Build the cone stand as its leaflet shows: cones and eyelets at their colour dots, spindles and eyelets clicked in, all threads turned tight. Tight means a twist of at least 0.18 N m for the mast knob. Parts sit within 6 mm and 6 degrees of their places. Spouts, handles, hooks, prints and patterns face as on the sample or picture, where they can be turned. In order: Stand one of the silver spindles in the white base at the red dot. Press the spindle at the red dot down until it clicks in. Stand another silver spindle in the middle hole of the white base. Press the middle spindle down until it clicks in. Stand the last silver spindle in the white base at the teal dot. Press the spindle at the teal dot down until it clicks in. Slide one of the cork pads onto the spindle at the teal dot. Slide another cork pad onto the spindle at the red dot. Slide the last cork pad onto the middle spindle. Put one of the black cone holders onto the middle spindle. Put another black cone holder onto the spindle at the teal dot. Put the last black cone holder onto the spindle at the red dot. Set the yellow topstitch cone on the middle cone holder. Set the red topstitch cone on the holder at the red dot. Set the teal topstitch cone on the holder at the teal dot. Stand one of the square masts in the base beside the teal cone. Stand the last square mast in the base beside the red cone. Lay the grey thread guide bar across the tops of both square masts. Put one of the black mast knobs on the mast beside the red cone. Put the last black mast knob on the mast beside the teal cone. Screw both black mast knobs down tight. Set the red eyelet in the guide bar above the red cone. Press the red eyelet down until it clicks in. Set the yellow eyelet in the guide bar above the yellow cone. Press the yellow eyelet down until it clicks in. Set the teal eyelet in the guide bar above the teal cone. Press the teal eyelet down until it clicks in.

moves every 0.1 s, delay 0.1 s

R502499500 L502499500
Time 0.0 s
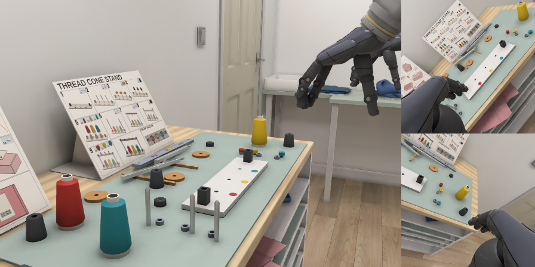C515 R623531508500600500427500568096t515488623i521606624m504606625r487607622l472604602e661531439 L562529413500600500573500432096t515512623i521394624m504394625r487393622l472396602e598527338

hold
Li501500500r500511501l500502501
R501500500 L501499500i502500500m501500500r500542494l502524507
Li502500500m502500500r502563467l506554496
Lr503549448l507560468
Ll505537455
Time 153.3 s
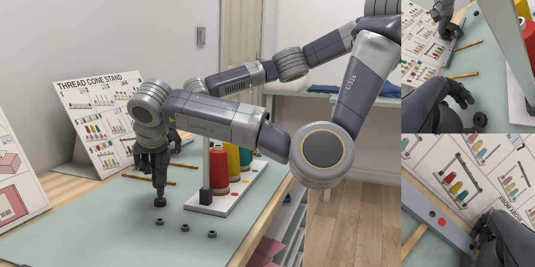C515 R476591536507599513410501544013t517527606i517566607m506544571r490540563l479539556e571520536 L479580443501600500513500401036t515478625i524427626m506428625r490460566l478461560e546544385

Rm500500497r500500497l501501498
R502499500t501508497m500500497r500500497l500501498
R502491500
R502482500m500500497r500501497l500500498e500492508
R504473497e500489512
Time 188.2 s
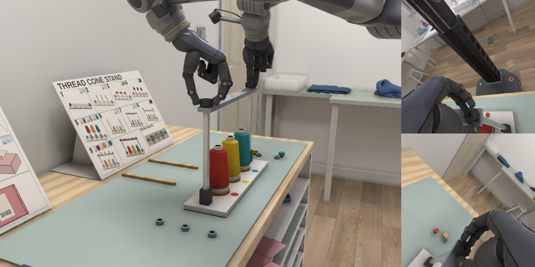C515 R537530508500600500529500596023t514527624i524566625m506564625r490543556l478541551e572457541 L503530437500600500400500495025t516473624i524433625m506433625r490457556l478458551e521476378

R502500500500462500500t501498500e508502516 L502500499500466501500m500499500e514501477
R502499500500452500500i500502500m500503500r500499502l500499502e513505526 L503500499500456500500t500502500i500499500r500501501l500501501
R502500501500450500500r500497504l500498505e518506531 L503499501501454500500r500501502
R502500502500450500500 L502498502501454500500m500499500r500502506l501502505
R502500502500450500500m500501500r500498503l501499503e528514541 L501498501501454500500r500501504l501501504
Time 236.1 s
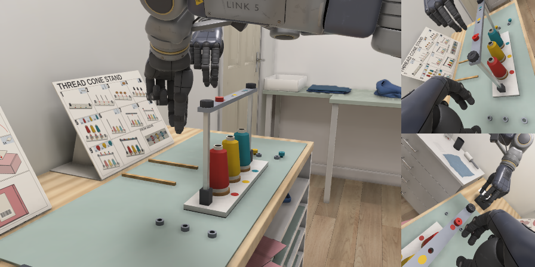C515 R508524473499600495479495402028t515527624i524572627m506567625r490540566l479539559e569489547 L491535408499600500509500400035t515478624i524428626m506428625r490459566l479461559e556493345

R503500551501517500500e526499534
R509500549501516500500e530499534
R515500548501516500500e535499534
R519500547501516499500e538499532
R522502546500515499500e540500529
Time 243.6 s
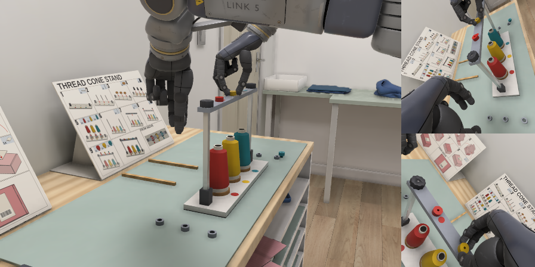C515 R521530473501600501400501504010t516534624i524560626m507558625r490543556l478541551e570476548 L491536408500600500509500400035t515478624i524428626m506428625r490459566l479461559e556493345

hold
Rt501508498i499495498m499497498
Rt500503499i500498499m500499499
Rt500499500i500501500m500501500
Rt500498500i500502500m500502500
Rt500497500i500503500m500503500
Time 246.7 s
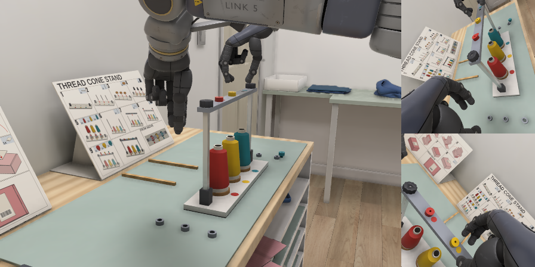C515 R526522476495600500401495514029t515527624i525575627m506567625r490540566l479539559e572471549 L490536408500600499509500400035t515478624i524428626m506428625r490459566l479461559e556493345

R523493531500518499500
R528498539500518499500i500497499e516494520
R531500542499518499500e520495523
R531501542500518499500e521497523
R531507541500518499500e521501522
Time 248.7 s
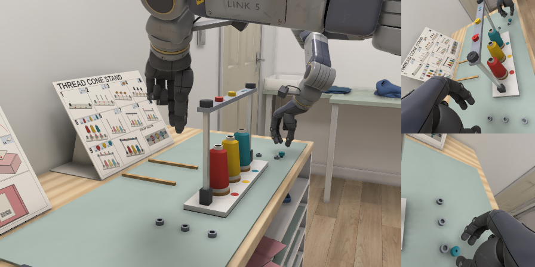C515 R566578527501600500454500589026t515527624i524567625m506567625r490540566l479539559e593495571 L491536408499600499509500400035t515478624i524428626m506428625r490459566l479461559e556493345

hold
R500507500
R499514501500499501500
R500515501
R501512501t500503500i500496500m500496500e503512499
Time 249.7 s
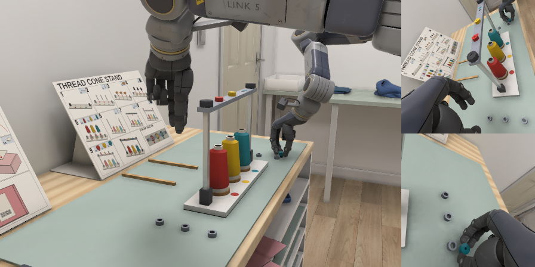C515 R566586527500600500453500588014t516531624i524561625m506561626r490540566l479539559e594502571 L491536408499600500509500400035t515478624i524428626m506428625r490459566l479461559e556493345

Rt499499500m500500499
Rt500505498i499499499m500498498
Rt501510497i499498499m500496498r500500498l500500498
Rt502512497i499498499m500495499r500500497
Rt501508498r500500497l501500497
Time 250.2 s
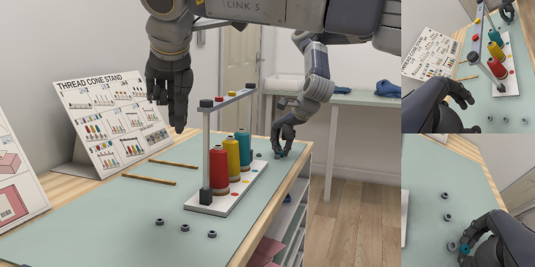C515 R566586527500600500453500588012t515533624i524559625m507560625r490540565l479539558e594501571 L491536408499600500509500400035t515478624i524428626m506428625r490459566l479461559e556493345

R501498500r500500497
R501491500m499494497r500500497l501500498
R501482500r500500497l500500498
R500475499
R498469497500499500500m500496498r500500497l500500498e498481501
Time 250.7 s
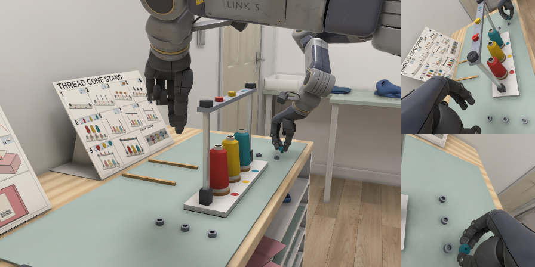C515 R566580527500600500453500588011t516533624i524559625m506559625r490540560l479539555e595500572 L491536408499600500509500400035t515478624i524428626m506428625r490459566l479461559e556493345

R495461494500497500500
R493455492500496500500
R493452491500496500500i499496499m500495498r499501499l500501499e498475500
R493451491500496500500t500509498l500501499e497469498 Le499499500
R493451492500496500500t500510497i499495498m500494498l500501499e498455495
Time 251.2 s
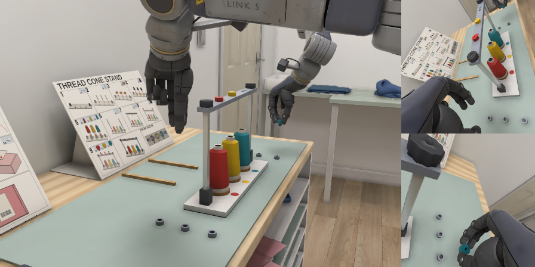C515 R562557523500600500448500586012t516533624i523559625m506560625r490540558l479540552e594488572 L491535408499600500509500400035t515478624i524428626m506428625r490459566l479461559e556493345

R493452492500496500500t500511497r500501499l500501499e501443491
R493451491500495500500e506450490
R492452490500495500500r500501499l500501499e507474496
R489454488500495500500m499493497r500502499e500494498
R485459484500494500500e490501494
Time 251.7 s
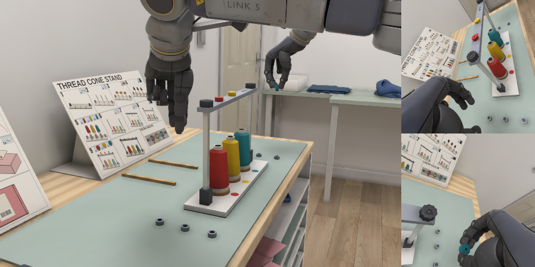C515 R557532519500600501442499581011t515533624i523558625m507560626r490542556l478541551e595464569 L491536408500600500509500400035t515478624i524428626m506428625r490459566l479461559e556493345

R477472476500491500500e482495485
R470486469500489500500e476494479
R467497465500487500500e473500477
R467504465500486500500t501510497i500497499m500494497e474505477
R468510467499486500500t501511497i500496499e477508479
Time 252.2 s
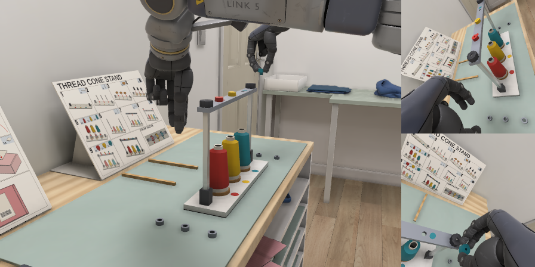C515 R541520503500600501426500567011t515533624i523558625m506560625r490543556l478542551e585463560 L491536408499600499509500400035t515478624i524428626m506428625r490459566l479461559e556493345

R472513471499487501500e481510482
R483515482500491501500
R493515492500495501500
R499509498t501509497i499497499m499494498
Rt501507498i499498499m499495498
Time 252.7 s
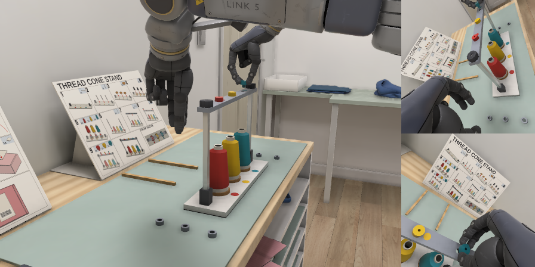C515 R530527492500600501415500553011t515533624i524558625m507560625r490543556l478542551e575467552 L491536408499600500509500400035t515478624i524428626m506428625r490459566l479461559e556493345

hold
R501500501
R501501501
R501502501
R501504501
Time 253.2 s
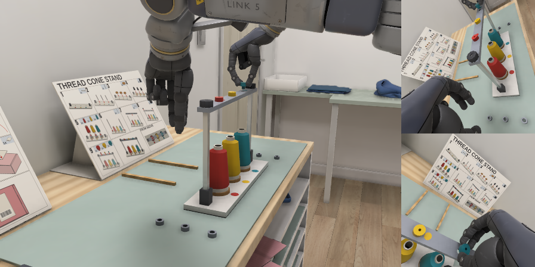C515 R529528492500600501415499553011t516533624i524559625m506560625r490543556l478542551e575468552 L491536408499600500509500400035t515478624i524428626m506428625r490459566l479461559e556493345

R501505501499500500500
R501505500
R501505500
hold
hold
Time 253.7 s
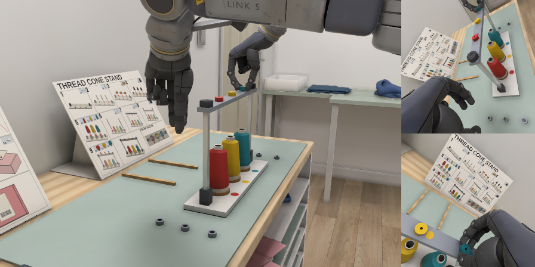C515 R529530492500600500415500553011t516533624i524559625m506560625r490543556l478542551e575470553 L491536408499600500509500400035t515478624i524428626m506428625r490459566l479461559e556493345

hold
hold
R502500501
hold
R501499502
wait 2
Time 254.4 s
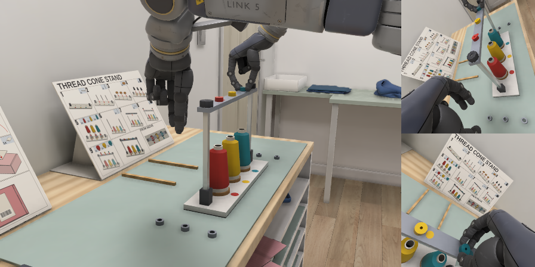C515 R529530492500600500415500553011t516533624i524559625m506560625r490543556l478542551e575470553 L491536408499600500509500400035t515478624i524428626m506428625r490459566l479461559e556493345

Rt499507498
Rt499506499m500497499
Rt500502500i500499500m500499500
Rt501500500i500501500m500501500
Rt501498500i500502500m500502500
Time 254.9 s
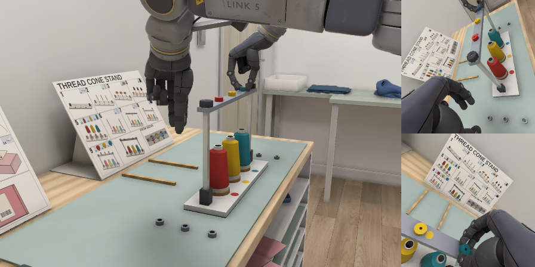C515 R529530492500600500415500553013t515532625i524559625m506560626r490543556l478542551e575470553 L491536408499600500509500400035t515478624i524428626m506428625r490459566l479461559e556493345

R502500500t500497500i500504500m500503500
Rm500503500
Ri500503500m500503500r500499502l500499501
Ri500502500r500497503l501497503
Ri500502500m500502500r500499505l500499504
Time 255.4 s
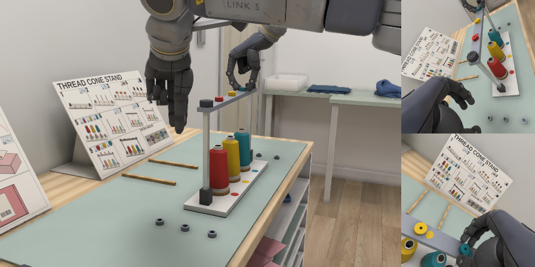C515 R529530492500600500415500553020t516529625i524563625m506564626r490543556l478542551e575470553 L491536408499600500509500400035t515478624i524428626m506428625r490459566l479461559e556493345

Rr500499503l500499503
R501498501t499500500r500500502l500501504
R502492501r500500502l501499504
R504486501501500501500r500500502l501499504
R511489500501500503500r500500502e502491498
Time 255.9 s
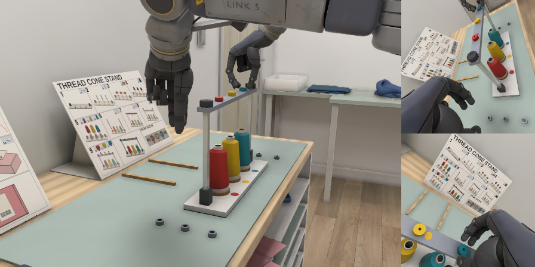C515 R529528492500600500415500553022t515528625i524565625m506566626r490541562l478539558e575469553 L491536408500600500509500400035t515478624i524428626m506428625r490459566l479461559e556493345

R517497500502500504500r500500502e502491499
R514504501r500500502e500498499
R507509500r500500502
R502510501500500500500
R500510501r500499501
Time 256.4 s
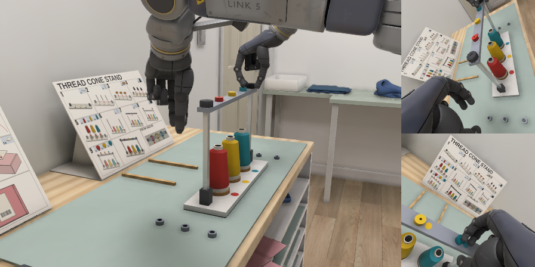C515 R534528492495600502416495553021t515528625i523564625m506566626r490541565l479539560e576467552 L491535408499600500509500400035t515478624i524428626m506428625r490459566l479461559e556493345

R501514501
R502517501i501504502
R502517501
Ri501508504
Ri502510505
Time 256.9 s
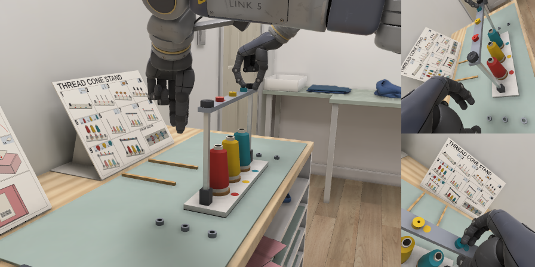C515 R533529493492600503416492554019t515528625i523559622m506566626r490540566l479539560e575468553 L491535408499600500509500400035t515478624i524428626m506428625r490459566l479461559e556493345

Ri502512505
R505514500i502514506
R505506499i503515505
R506497500t500497500i503518504m500502500e502495500
R511488511500497497500t500489500i502525501m500510500e514490513
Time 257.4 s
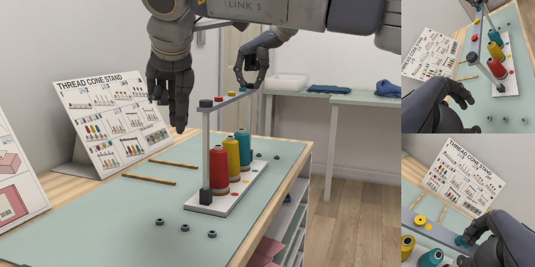C515 R534528492494600503416493553022t515528625i524565626m506566626r490540566l479539560e575468553 L491536408499600500509500400035t515478624i524428626m506428625r490459566l479461559e556493345

R518480524500493498500t500486500i500523499m500513500e529489530
R527480535499490498500i499505498e545494543
R532485541499488498500i499494499e555510549
R532488544499487498500i499492499e563526548
R530489544499488498500e571530542
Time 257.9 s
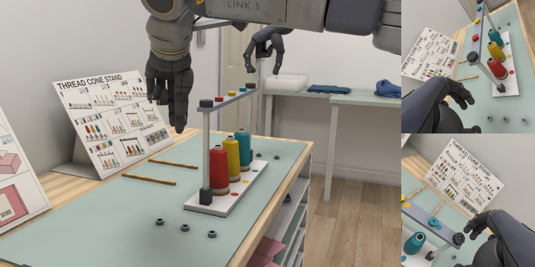C515 R547520508497600501408497538051t515514625i524582626m506579626r490540566l479539560e595466569 L491535408499600500509500400035t515478624i524428626m506428625r490459566l479461559e556493345

R529490543500488498500e577527531
R527490541500488499500i500499500e578529520
R523492533500491499500e560525508
R517494523500494499500e540518502
R509497512
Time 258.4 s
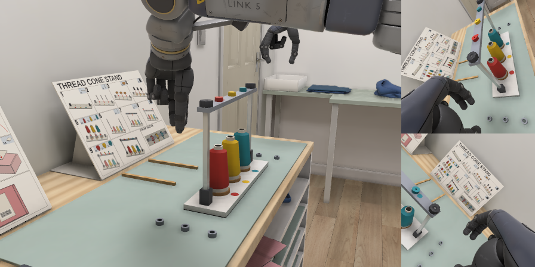C515 R561515528499600499402499519050t515514625i524579625m506579626r490540566l479539560e634482583 L491535408499600500509500400035t515478624i524428626m506428625r490459566l479461559e556493345

hold
hold
hold
hold
R502500500500499500500
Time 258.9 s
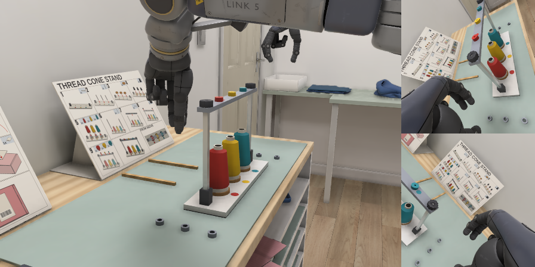C515 R562515530500600499402500518050t515514625i524579625m506579626r490540566l479539560e639484582 L491536408500600499509500400035t515478624i524428626m506428625r490459566l479461559e556493345

hold
hold
hold
hold
hold
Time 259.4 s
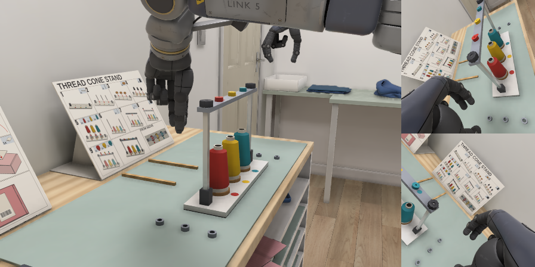C515 R562515530500600499401500517050t515514625i524579625m506579626r490540566l479539560e639484582 L491535408499600499509500400035t515478624i524428626m506428625r490459566l479461559e556493345

hold
hold
hold
hold
hold
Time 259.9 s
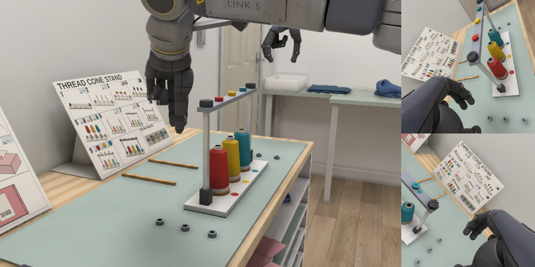C515 R562515530500600499401500517050t515514625i524579625m506579626r490540566l479539560e639484582 L491535408499600499509500400035t515478624i524428626m506428625r490459566l479461559e556493345

done
